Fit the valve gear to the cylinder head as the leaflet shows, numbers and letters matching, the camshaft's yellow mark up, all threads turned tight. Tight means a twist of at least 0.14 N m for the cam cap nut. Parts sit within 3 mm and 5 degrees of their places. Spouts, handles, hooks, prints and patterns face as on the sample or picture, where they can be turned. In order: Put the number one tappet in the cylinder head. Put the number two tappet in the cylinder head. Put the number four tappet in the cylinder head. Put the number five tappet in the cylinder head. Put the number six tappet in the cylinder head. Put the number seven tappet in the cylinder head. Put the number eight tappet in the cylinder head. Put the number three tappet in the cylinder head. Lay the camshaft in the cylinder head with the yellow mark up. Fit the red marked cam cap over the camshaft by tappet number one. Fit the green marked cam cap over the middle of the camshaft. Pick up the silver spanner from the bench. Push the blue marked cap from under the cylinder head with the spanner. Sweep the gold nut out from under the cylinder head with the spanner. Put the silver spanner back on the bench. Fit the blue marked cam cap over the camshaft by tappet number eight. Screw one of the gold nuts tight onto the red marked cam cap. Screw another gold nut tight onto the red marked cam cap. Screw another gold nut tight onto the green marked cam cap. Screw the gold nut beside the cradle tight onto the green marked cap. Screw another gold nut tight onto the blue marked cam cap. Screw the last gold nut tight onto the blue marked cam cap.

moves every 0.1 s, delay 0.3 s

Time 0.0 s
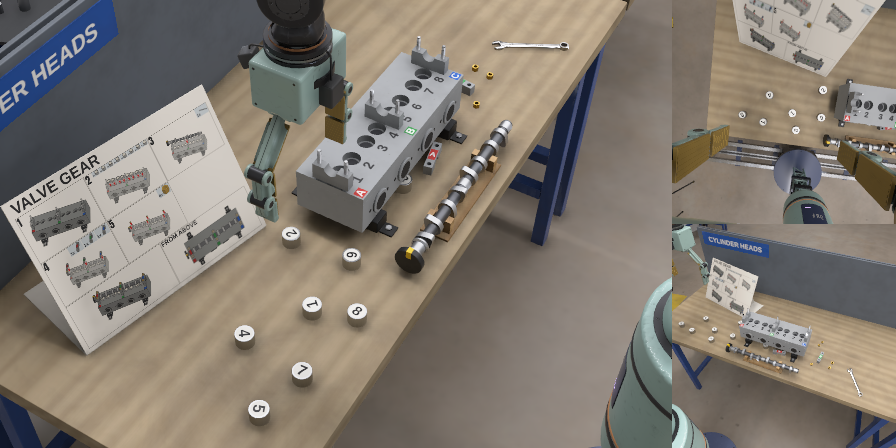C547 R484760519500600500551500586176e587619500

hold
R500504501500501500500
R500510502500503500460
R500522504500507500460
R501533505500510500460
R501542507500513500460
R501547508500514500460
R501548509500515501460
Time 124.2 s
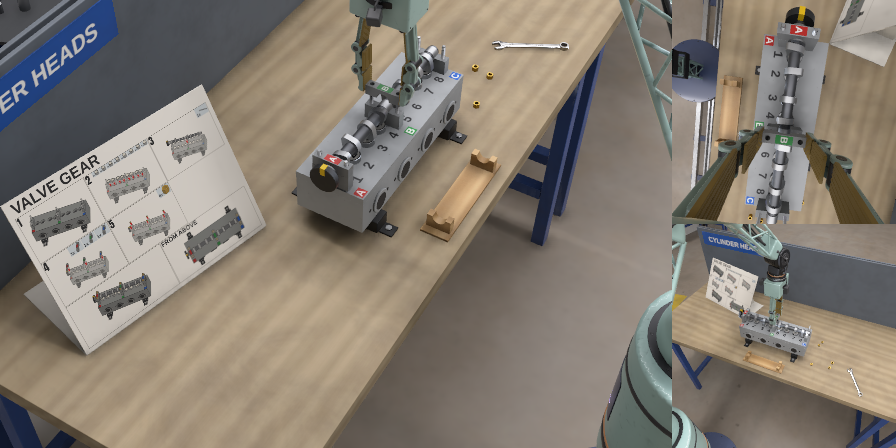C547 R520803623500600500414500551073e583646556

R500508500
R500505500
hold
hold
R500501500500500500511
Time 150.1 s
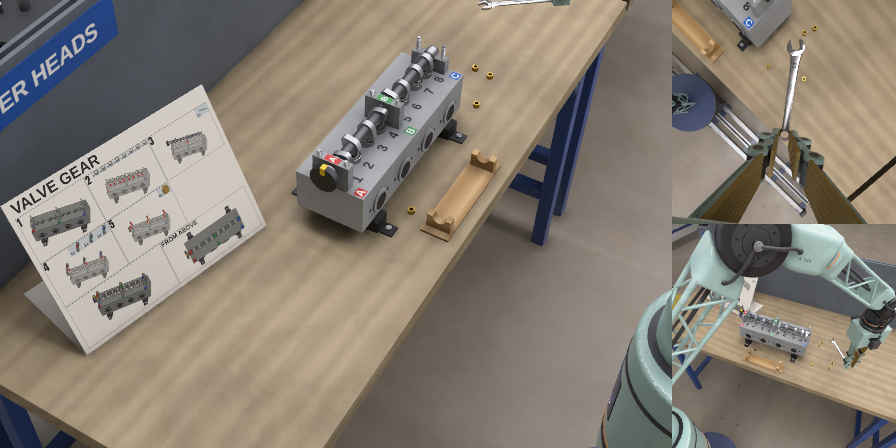C547 R614801697500600498491502600017e631661599

R519529531503505499500
R513533521502503500500
R505536510502502500500
R501539503
R499540500
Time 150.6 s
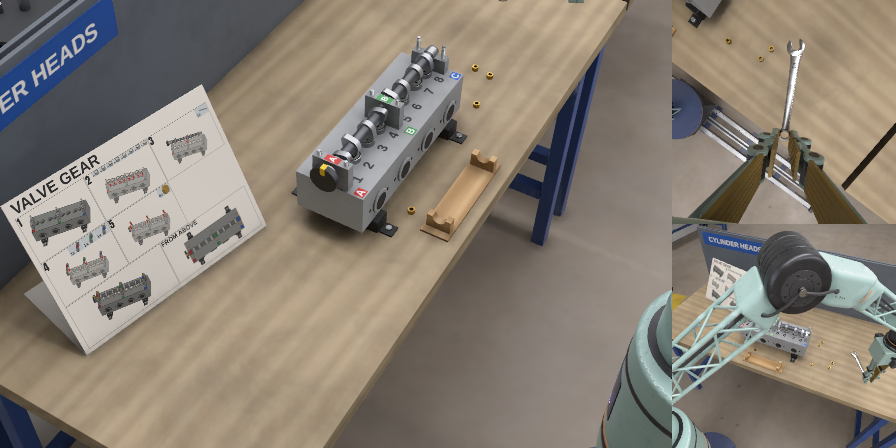C547 R627816716499600498504502600017e636677615

R499540500
R499537500
R499534499501500500500
R499525499
R500516500
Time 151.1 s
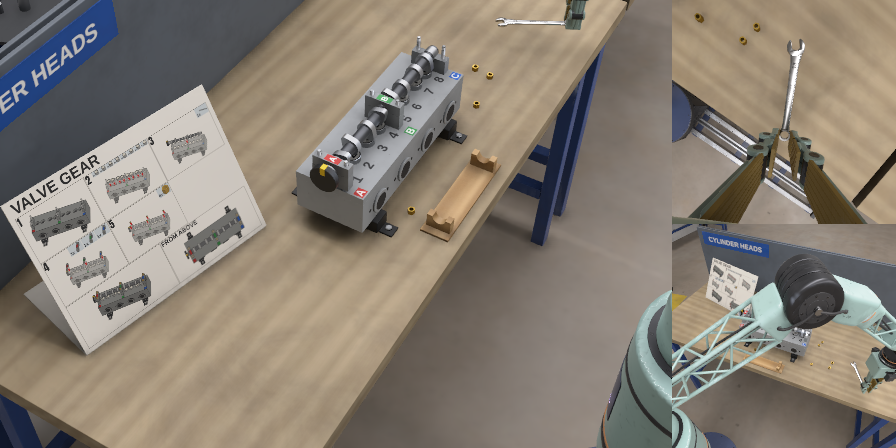C547 R628835718500600499505501600017e636685621

R500507500
hold
hold
hold
R500502500
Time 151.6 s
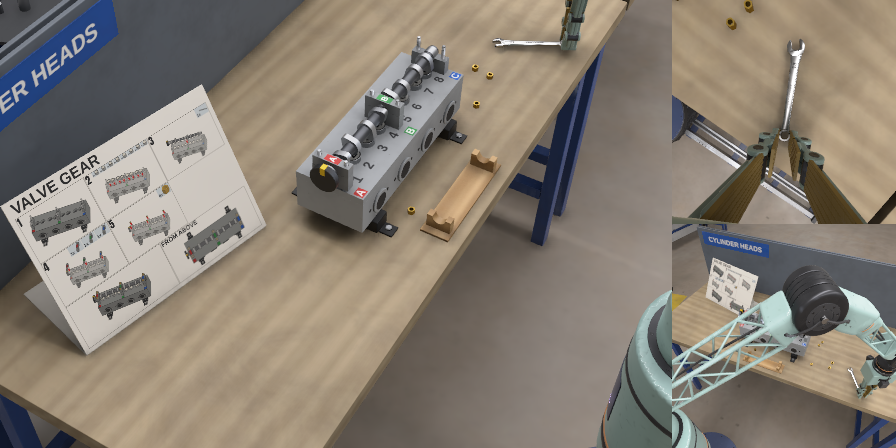C547 R628847718500600500505500600017e635690625

R500504500
R500505500
R500503500
R500502500
hold
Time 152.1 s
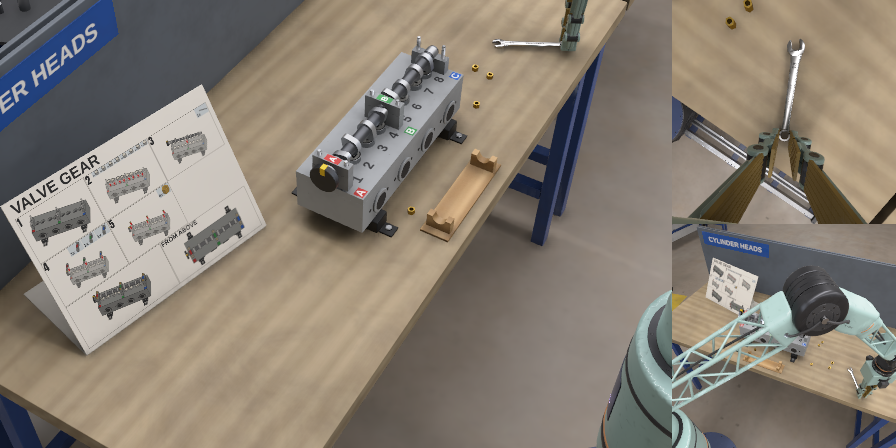C547 R628848718500600500505500600017e635691625

R500500500
hold
R500500500500500500516
hold
hold
hold
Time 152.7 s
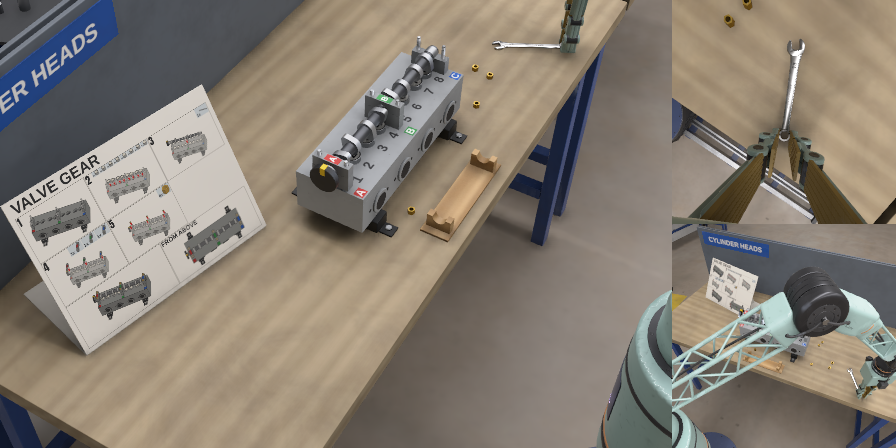C547 R628849718500600500505500600017e635691625

hold
hold
R500494500
R498488499500500500504
R490479494500501500500
R481474489500503500500
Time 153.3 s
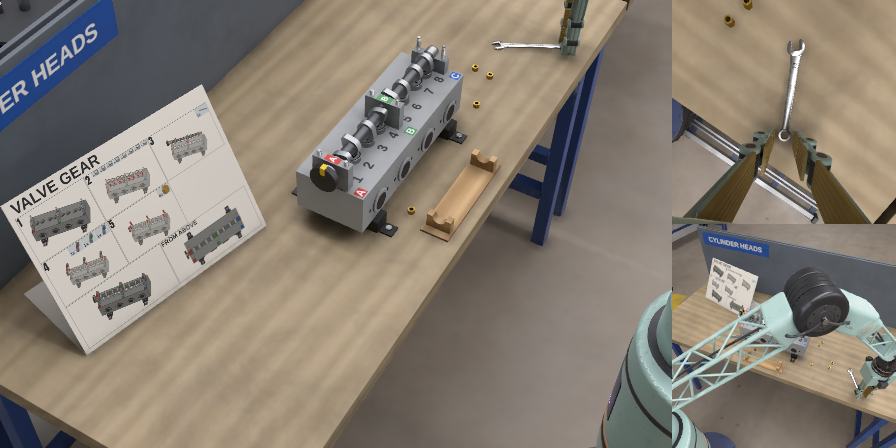C547 R628849718500600500505500600034e635691625

R470472483500504500500
R462475479500505500500
R458476475499505500500
R457475475499506500500
R456475475499506500500
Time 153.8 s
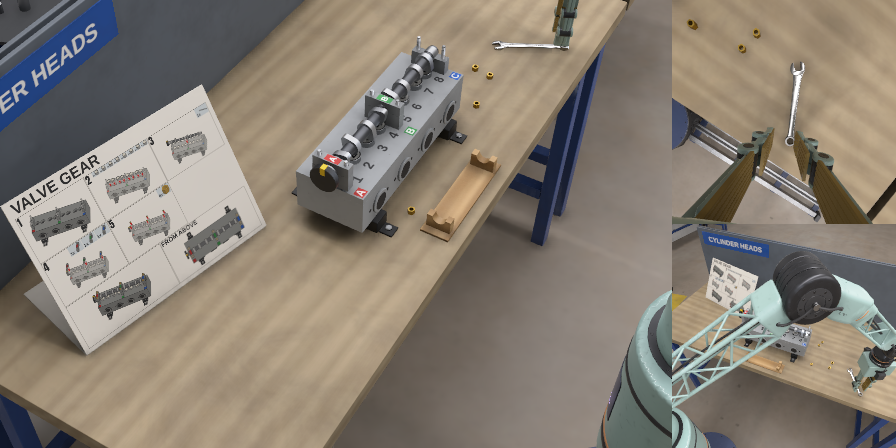C547 R618837712500600501510499600038e628680616

R456476475498506500500
R457475475498505501500
R458476475498505501500
R457476475499506501500
R456476476499506501500
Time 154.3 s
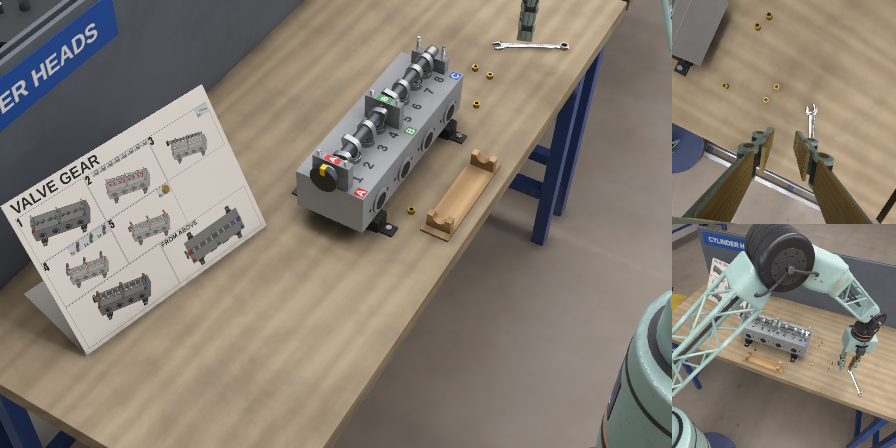C547 R594823698501600501521499598038e616668603

R457476475498506501500
R457475476498506501500
R457476476498505500500
R457476475499505501500
R456479474499506501500
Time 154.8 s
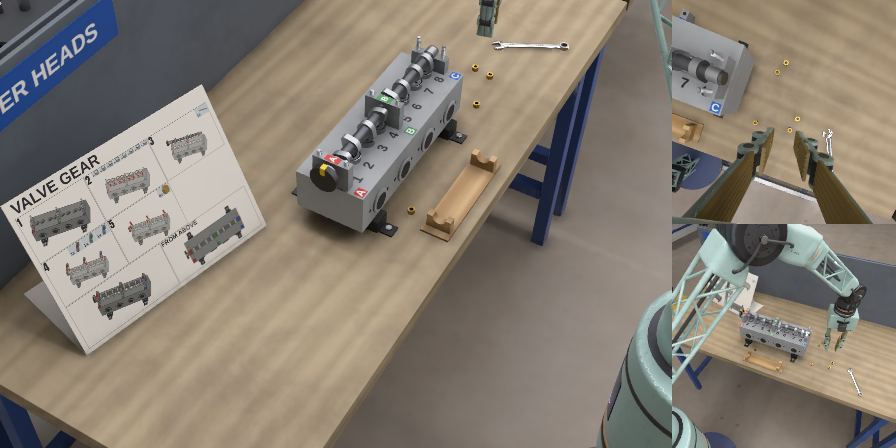C547 R571810685500600501532499595038e605659591

R456483474499506501500
R453491475499506501500
R453497473498506501500
R453502473499506501500
R454508474499506501500
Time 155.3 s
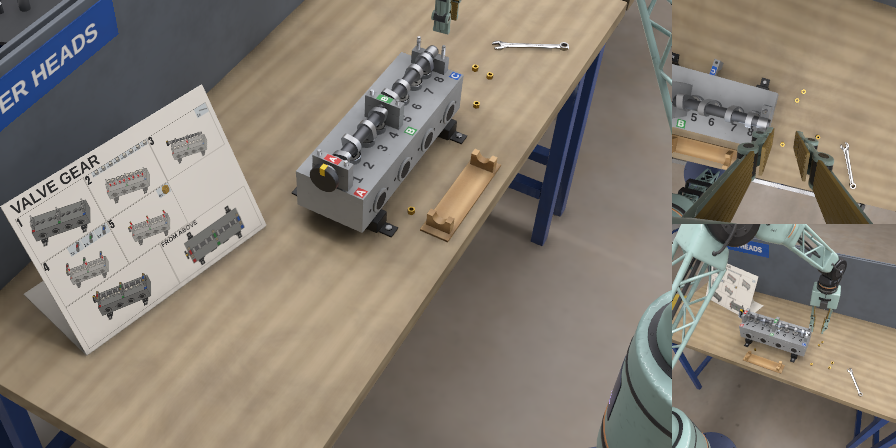C547 R549799672501600501541498591038e597655581

R455514474499506501500
R456521476499506501500
R458524476499505502500
R459527476500505502500
R461530478500505502500
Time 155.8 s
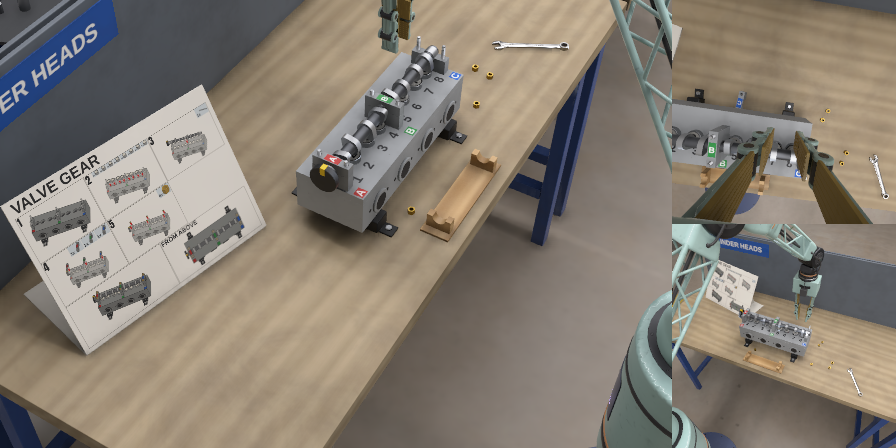C547 R521803656501600501553499585038e580658575

R464535479500505501500
R470540483500504501500
R474545485500503502500
R480545489500503502500
R486541492
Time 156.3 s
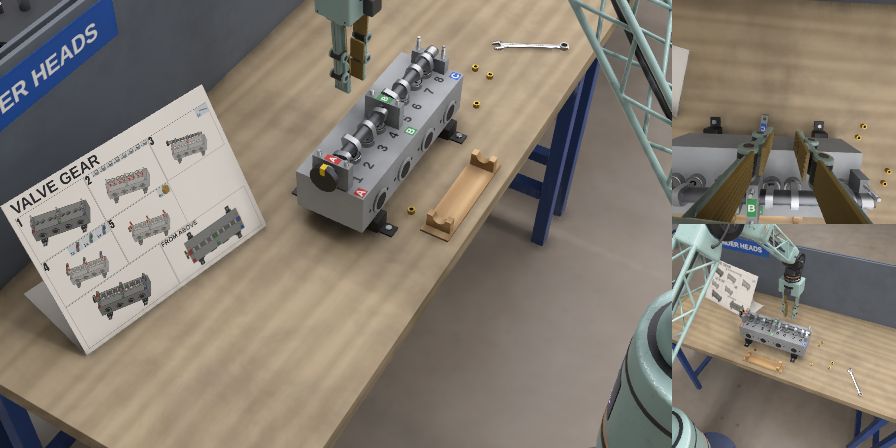C547 R500819644502600500561499579038e564668574

R492530496
R497518499
R500507499
R500502500
hold
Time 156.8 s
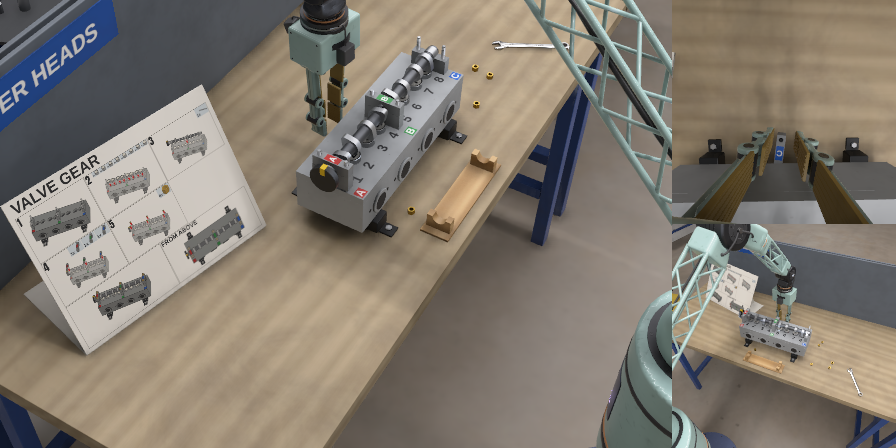C547 R492839639501600500563499577038e555677577

hold
R500506499
R500511498500499500500
R500514498
R500512499500499500462
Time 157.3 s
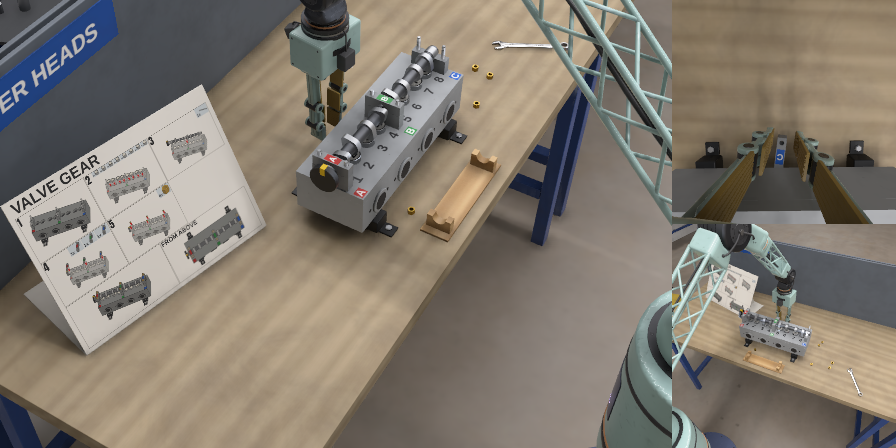C547 R491841639500600500563500577038e555678578

R500508500
R500504500
hold
hold
hold
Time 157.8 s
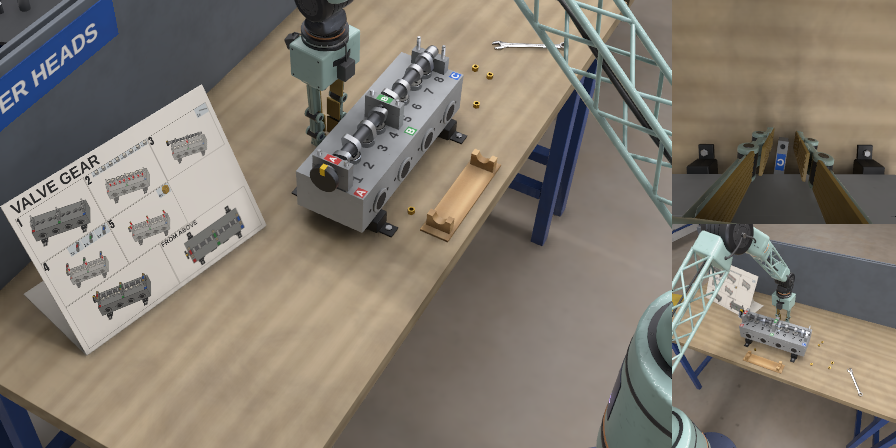C547 R491847638500600500562500578034e553681579

hold
hold
R497499502
R493498504
R489498506
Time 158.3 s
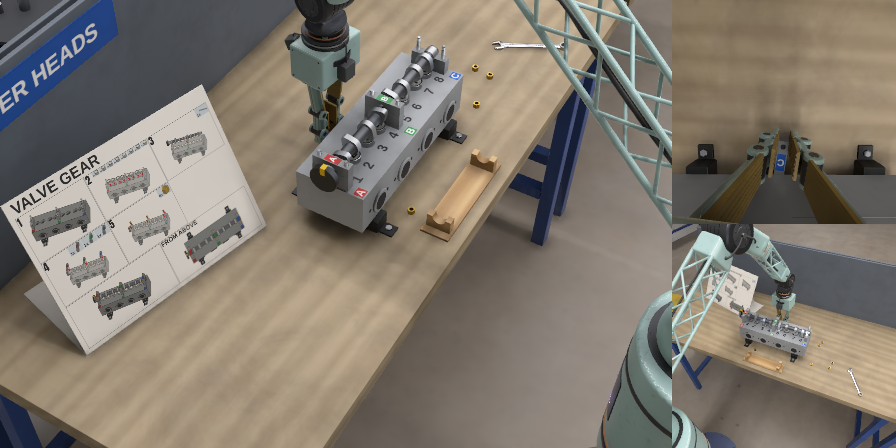C547 R492847638500600500562500578017e553681579

R486499508
R486499509
R488500507
hold
R498500501
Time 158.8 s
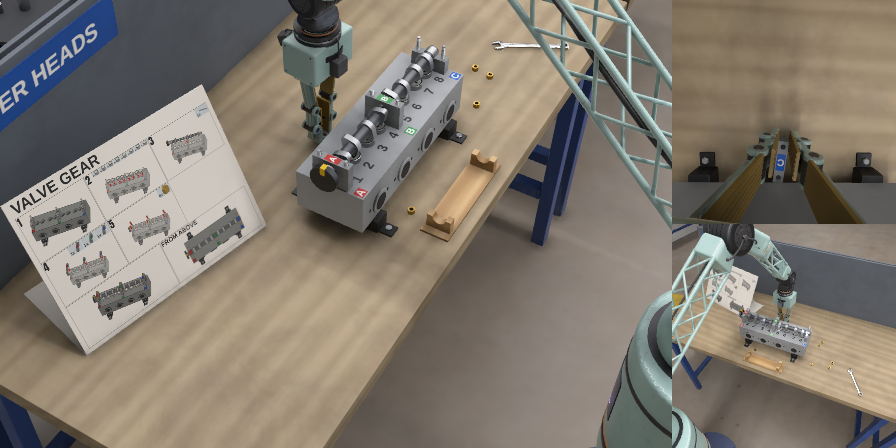C547 R486846641501600500562500578017e550685580

hold
hold
R500494500
R500488500
R500478500
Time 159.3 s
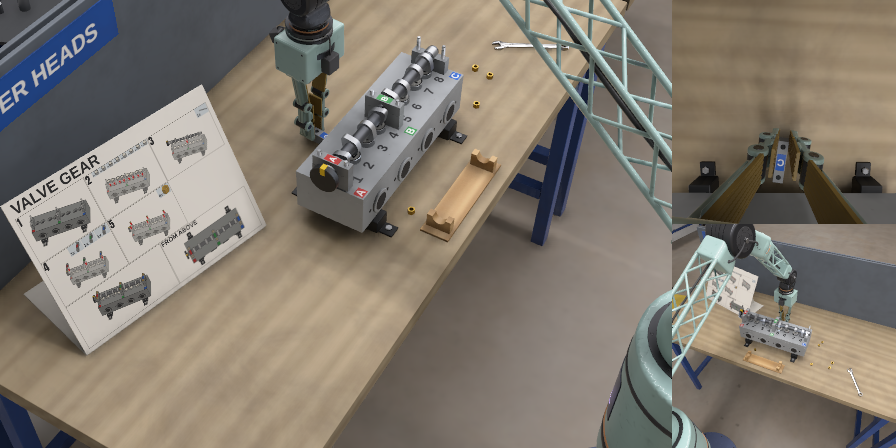C547 R484846643500600500562500578017e550686581

R500472500
R500465500
R500462500
R500462500
R500463500499501500500
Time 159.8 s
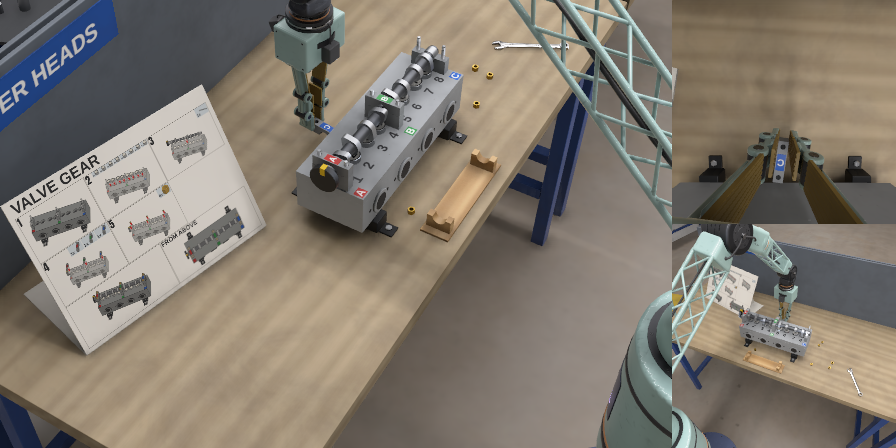C547 R484836643500600501562500578017e553679577

R502467500499503499500
R504471501499505499500
R508480502499510500500
R511487503500514500500
R513492504500517500500
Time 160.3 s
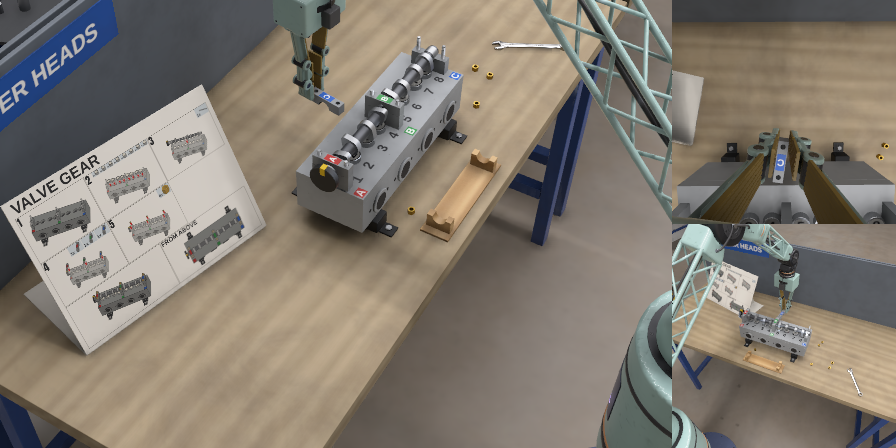C547 R485816643500600500565500576017e559670572

R515495504500518499500
R516496504499519499500
R515495504500518499500
R515495504500518499500
R515495503500519500500
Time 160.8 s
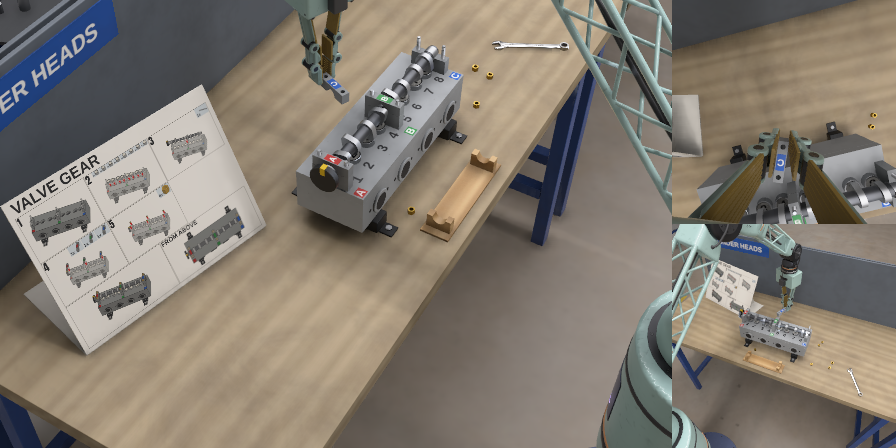C547 R491810645500600500584500554017e564666572

R515495503500519500500
R515495504500518499500
R515495504499518499500
R515495503499519499500
R515495503500519500500
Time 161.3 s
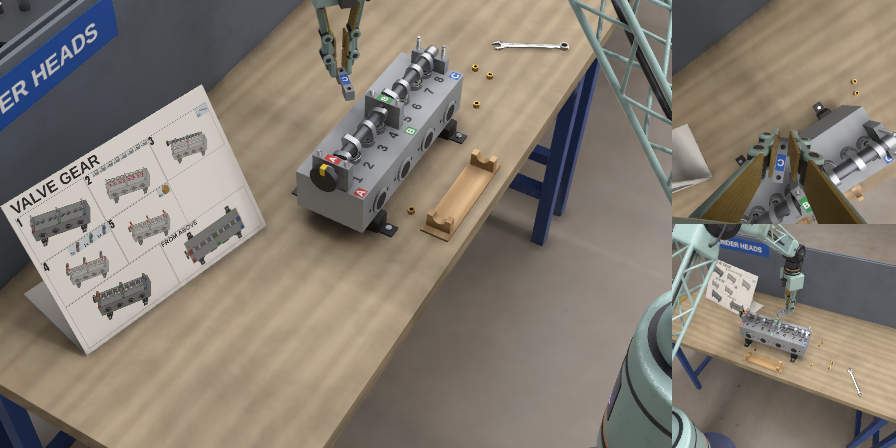C547 R500807647500600500598500521017e570662572

R515495504500519499500
R516495504500518499500
R515496503500518499500
R515495503500519500500
R515494504500519500500
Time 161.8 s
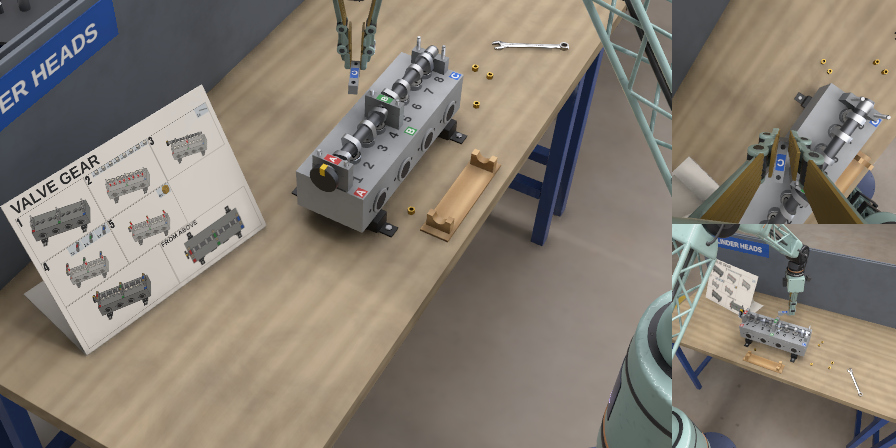C547 R508805649500600500599500485017e575659572

R516495504500518500500
R515496503500518499500
R515495503500519499500
R515494504500519499500
R515494504500518500500
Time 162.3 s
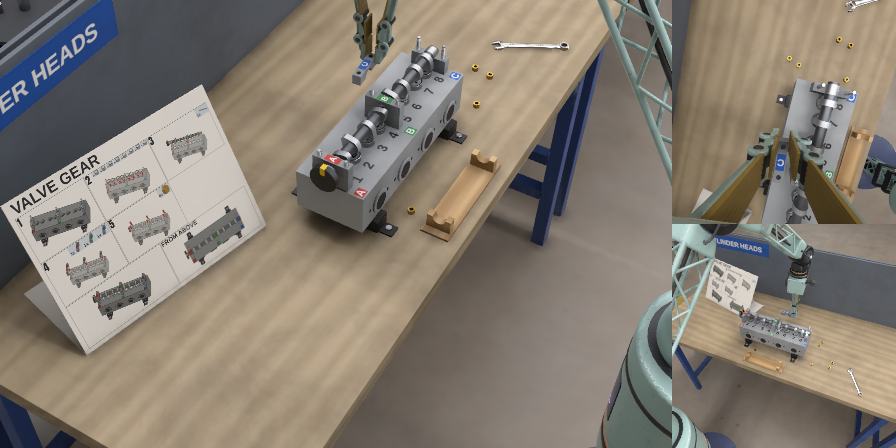C547 R516802650500600500587500451017e580656572

R515496504500519500500
R515496504499519500500
R515496504500518499500
R515496504500518499500
R515496503500519500500
